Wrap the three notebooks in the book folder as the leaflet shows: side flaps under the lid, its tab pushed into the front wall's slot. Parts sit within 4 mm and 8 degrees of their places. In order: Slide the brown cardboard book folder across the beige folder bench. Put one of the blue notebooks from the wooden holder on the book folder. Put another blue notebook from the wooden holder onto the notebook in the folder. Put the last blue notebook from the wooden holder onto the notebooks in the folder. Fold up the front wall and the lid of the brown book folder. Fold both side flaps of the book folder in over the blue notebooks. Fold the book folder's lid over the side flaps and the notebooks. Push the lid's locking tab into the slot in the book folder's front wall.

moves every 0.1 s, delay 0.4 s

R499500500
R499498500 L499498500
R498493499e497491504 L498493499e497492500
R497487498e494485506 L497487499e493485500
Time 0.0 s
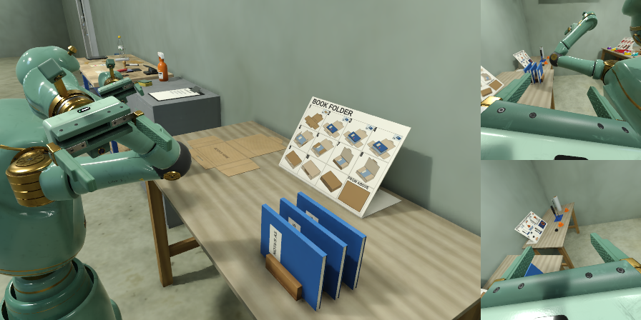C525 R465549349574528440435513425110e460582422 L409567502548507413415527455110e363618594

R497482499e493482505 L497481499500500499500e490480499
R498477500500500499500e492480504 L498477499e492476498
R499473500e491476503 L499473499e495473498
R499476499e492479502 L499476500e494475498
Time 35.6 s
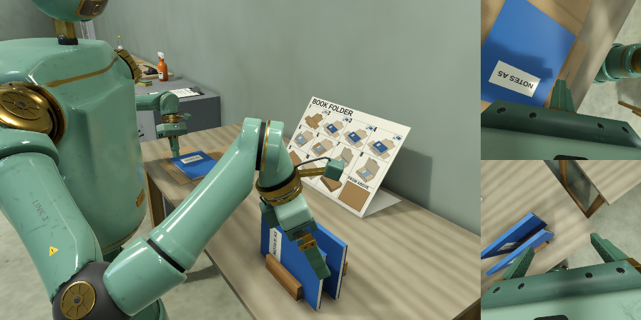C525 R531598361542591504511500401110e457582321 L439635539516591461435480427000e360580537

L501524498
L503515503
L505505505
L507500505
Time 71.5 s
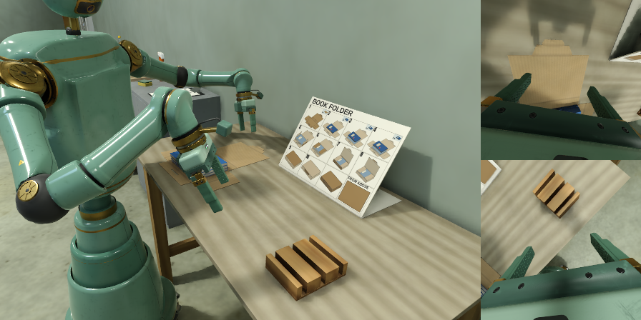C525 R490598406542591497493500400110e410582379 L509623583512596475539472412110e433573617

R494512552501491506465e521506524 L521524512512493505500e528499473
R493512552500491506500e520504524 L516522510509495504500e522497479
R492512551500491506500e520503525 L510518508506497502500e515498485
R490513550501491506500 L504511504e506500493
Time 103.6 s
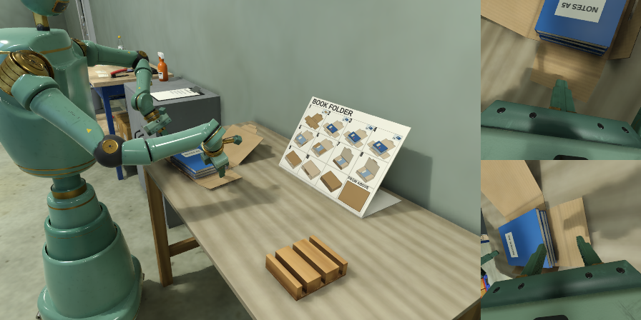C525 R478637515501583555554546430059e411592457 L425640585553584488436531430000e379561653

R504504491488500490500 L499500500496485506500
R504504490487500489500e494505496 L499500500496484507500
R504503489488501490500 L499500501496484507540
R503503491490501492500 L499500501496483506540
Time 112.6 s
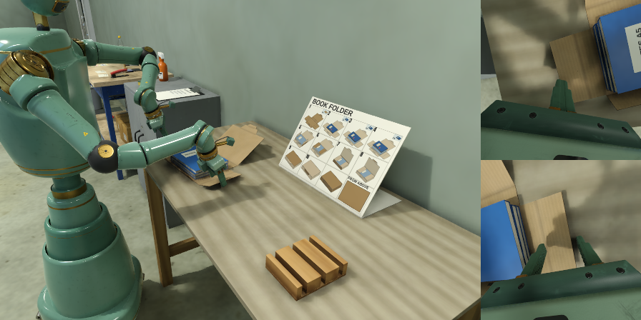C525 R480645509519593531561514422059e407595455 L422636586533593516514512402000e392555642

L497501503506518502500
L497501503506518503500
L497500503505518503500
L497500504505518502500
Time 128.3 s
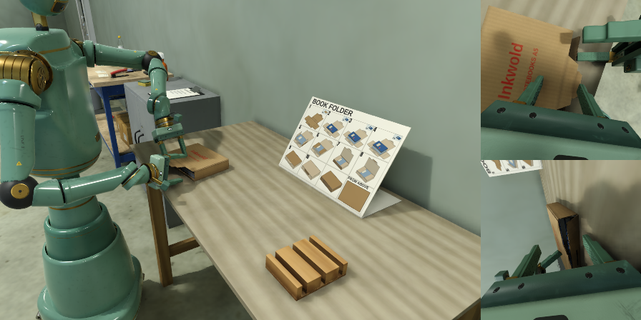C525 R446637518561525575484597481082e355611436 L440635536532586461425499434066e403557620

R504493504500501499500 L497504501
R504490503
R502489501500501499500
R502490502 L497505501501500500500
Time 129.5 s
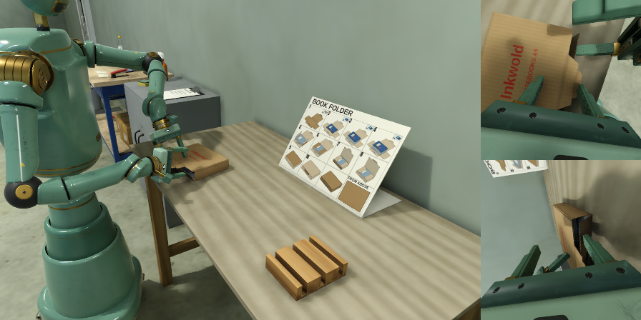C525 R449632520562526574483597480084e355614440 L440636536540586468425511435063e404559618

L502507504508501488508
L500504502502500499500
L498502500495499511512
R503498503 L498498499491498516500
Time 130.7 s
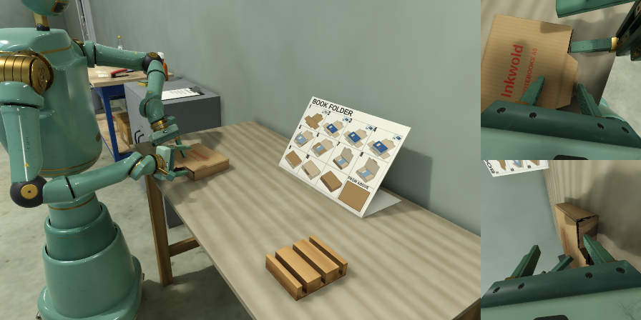C525 R452631523562526574483597480084e357615443 L439636536540586468424511435062e404558618

R503500502 L495502497
L493502495
L493503495
R502499502
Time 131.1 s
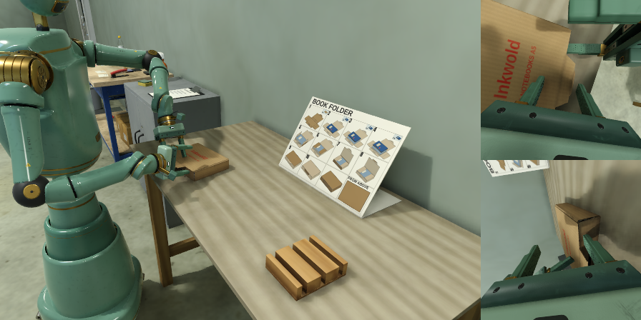C525 R452631523562526574483597480084e358615444 L439634536526586456425489435062e403557622

L498503499
hold
hold
hold
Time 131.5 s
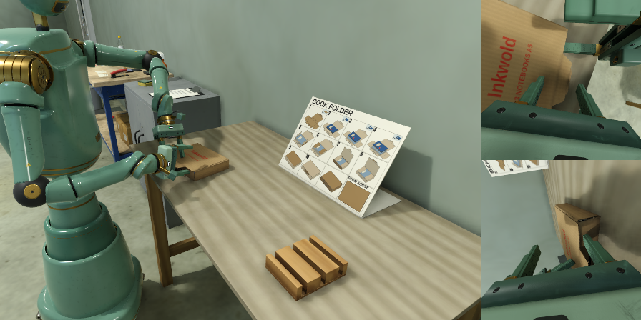C525 R453631524562526574483596480084e358615444 L438633535523585453426484435062e402557623

L500507501504501496485
L503509502509501490480
L501510501510500490500
L502509501509500490500
L502508501508500491500
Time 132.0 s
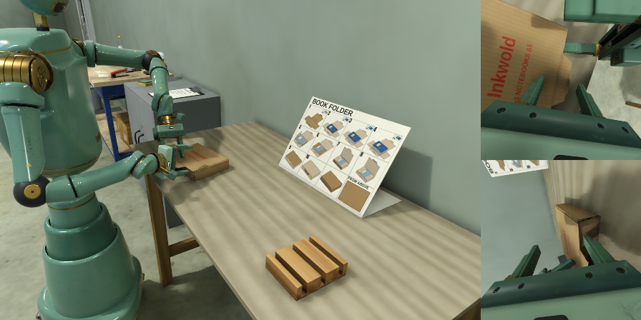C525 R453631524562527574483596480084e358616444 L438634535523585453426484435062e402557622

L502508501508500490497
L502508501508501490500
L501508500507501490497
L501507501507501490500
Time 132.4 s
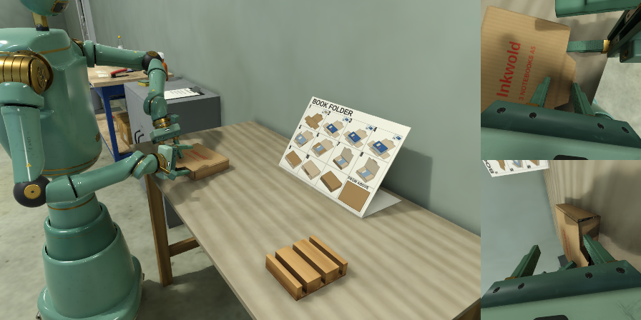C525 R453631524562526574483596480084e358616444 L438635536537586465425505434041e404558619

L501507500506501491497
L501506500506501491500
R498501500 L501506500505501491500
R486506496 L501505500503501495500
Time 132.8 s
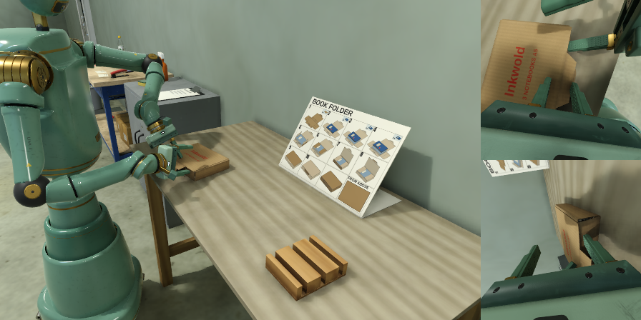C525 R453631524562526574483596480084e358616444 L439637536550583476427525436037e404560614

R473511493e477495487 L500505499501501499500
R471510501e475499497
R477508513e478505511
R483505522e483508522
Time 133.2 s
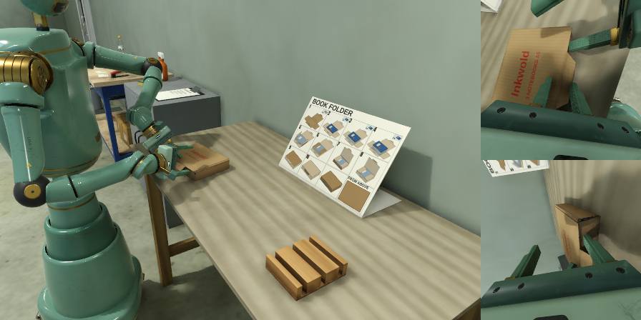C525 R453631524562526574483597480084e358615444 L439637536561577482432540439035e405564610

R489503522e487508524
R498501517
R506500511
R508499506
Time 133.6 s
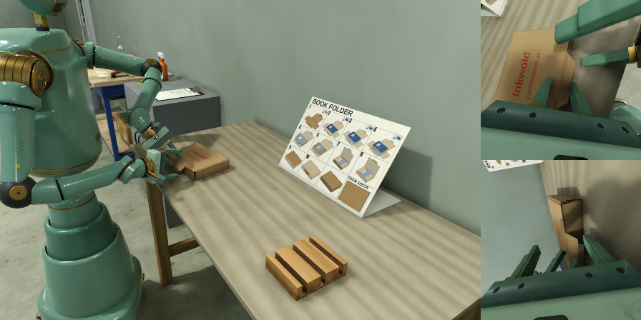C525 R443634524562526574484597480084e348615443 L439637536564575484433544440036e405564610

R505497503
R502496501
R501495500 L501504500500501501494
R502497501 L501505500503501496500
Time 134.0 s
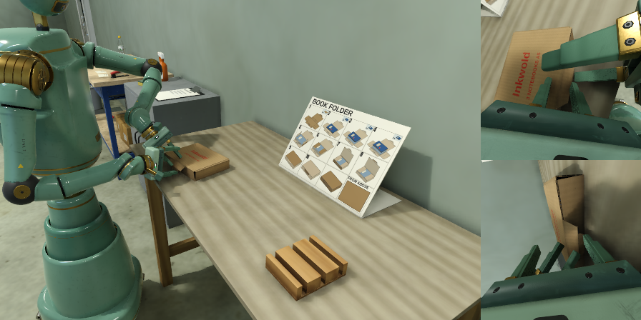C525 R440635532562525574484597480084e346618451 L439637536564575484433544441036e405564610

R503499502 L501505500506502490490
R503500502 L501505500505502489500
R502500501 L501505500504503491494
R502501501 L501505502504503492500
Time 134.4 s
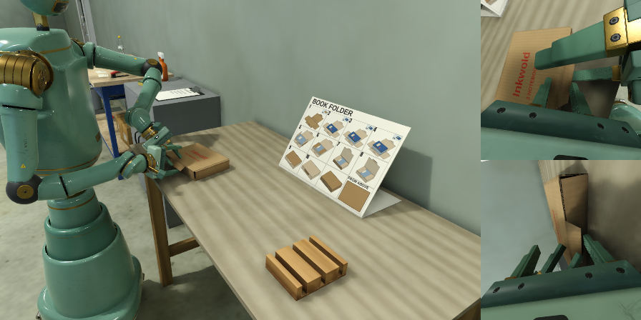C525 R441635533562526574483597480085e346619453 L439637536564575484433544441036e405564610

L502505503504503491496
R501501500 L502505503504503491500
L502504502504502492500
L501504502503501495500
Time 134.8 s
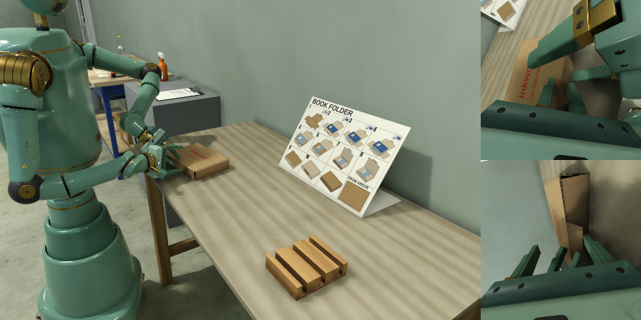C525 R442635534562526574483597480085e347619453 L439637536575565487440559447026e404568606

hold
hold
hold
hold
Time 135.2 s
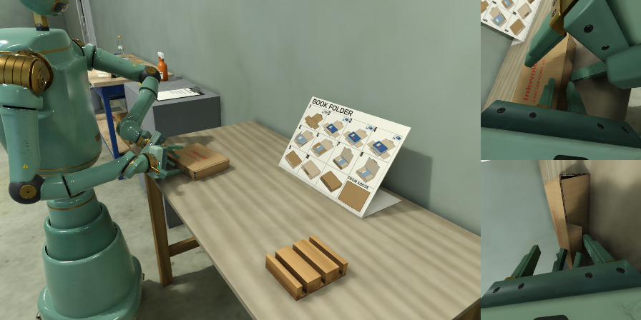C525 R442635534562525574484597481084e348619453 L439638537583554488447571453024e403572605

R500501500
hold
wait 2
L502504503502503495496
L502504503504506489504e496511501
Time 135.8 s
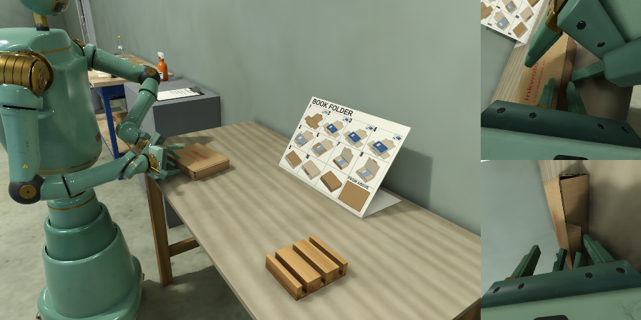C525 R442635534562525574484597480084e348619453 L439638537584553488448572454024e403572604

L501504502505507487500e492517504
L501504503505506488505e491518505
L502504503504503493500e494511504
hold
R498501498
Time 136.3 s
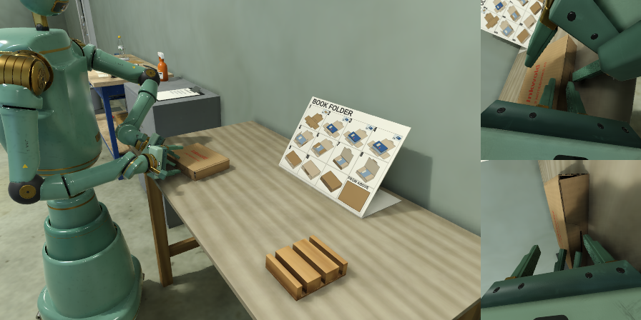C525 R442635534562525574484597480084e348619453 L439638537588545485453578458022e402574605

R495500496
R496496496
R499492498
R503494502
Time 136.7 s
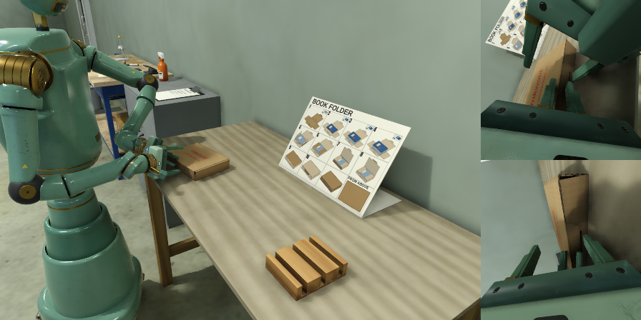C525 R442635534562525574484597480084e348619453 L439638536592535481460585465020e400579606

R506497506
R507499507
R506500505
hold
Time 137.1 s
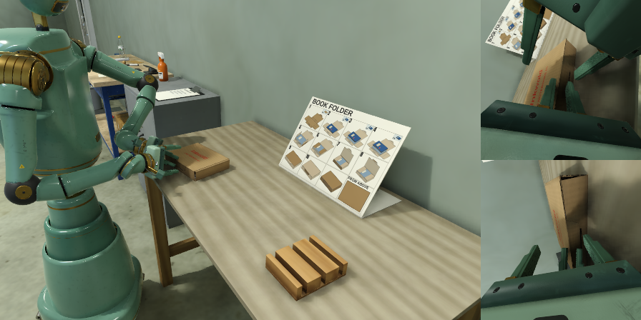C525 R440634532562525574484597480084e346618451 L439638536592535481460585465020e400579606

L503503504500499502514
R500501499 L502503503498497508500
R499501498e497500500 L502502502495495514496
R498501497 L501499499494494517500
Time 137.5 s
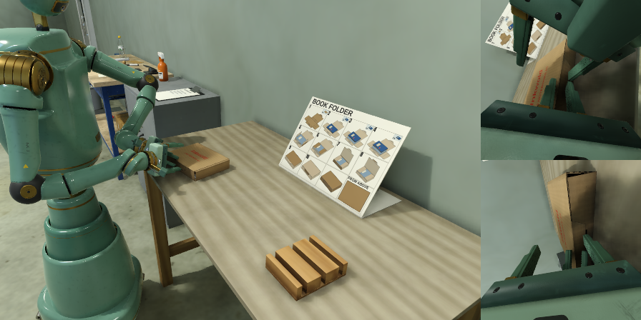C525 R442633534562525574484597481084e348619454 L439638536592535481460585465020e400579606

R497500496 L499500499494494518495
R497501496 L499503499494494518500
R497501496 L499502499493494518500
R497501497 L499503499493494518500
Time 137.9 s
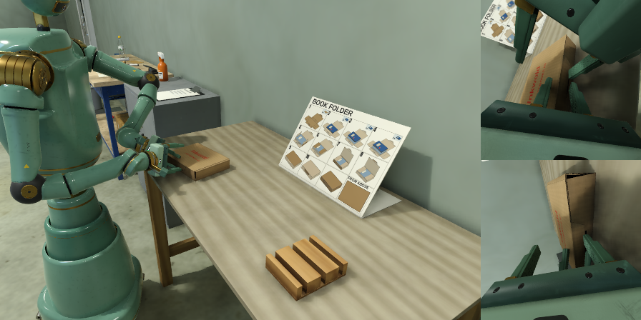C525 R443633534562526574484597480084e348619454 L440639537589542483455581462034e400577607

R497501496 L498503499493495518508
R498501493 L497503498492496517500
R499501490 L497500498492498516506
R498502488 L496500498491499516500
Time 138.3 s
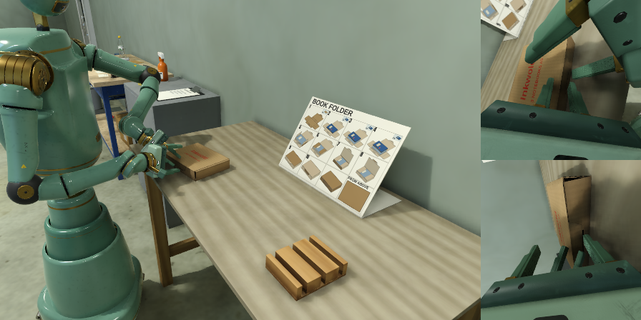C525 R441633533562525574484597480084e347619452 L440638537578561485441563450028e402572610

R498502489 L497498498491499515500
R499501493 L497495498493499512500
L498492499494500509500
L500492500
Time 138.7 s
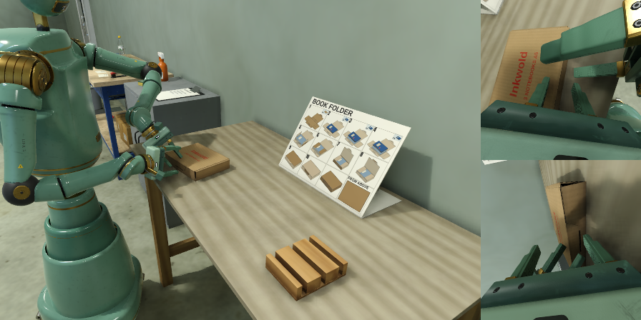C525 R440634530562526574484597480084e346617448 L439638536562577482432541440044e403567612

hold
hold
R499500500
hold
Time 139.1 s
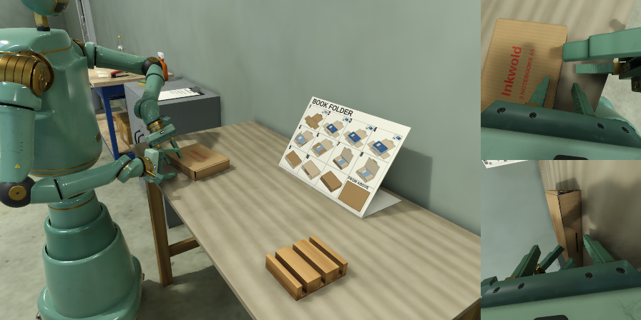C525 R440635526562526574484597480084e346616444 L438635535545585473426519435043e403563617

hold
hold
R507499492500497500500e514494485 L497489505502498501497
R514498483500494500500 L494480514504496502500
R521497474500492500500e542474457 L490484529506495502507
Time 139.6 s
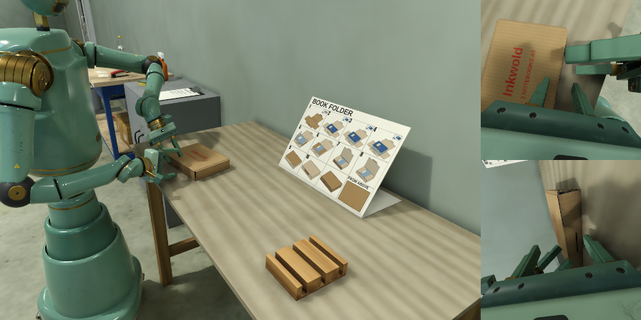C525 R440635526562526574484597480084e346616444 L438634535545585472426518436043e403562617

R527497468499492500500e534480472 L487494543507495503500
R532496470499492500500e526491492 L485500550507495503500
R534494479500492500500 L485504551506495503500
R537494498501494500500 L487513547506496502500
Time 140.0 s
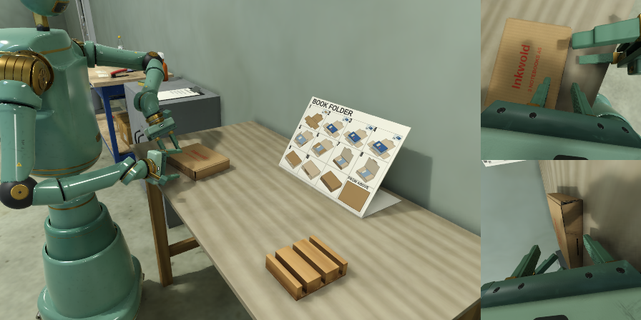C525 R444634521558526578485597480084e353613438 L436629539544586476428519433040e404558619

R537495515 L490521540505497502500
R530497521 L495525524503498501500
R519498518 L500523507
R506499513 L504514494501499500500
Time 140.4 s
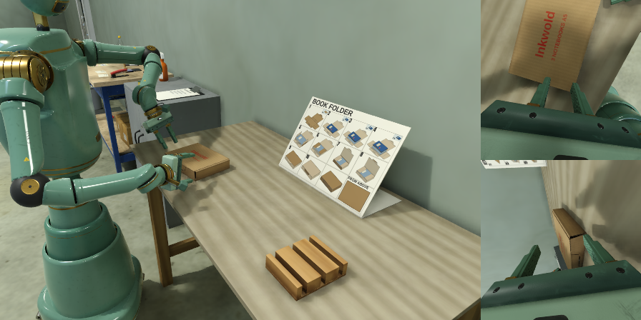C525 R458633511548526584487597477084e366607432 L430630560542590487432522430040e399553631

R496499510 L507505490
R492500509 L507500491
R493500508 L506499493
R495500505 L504499496
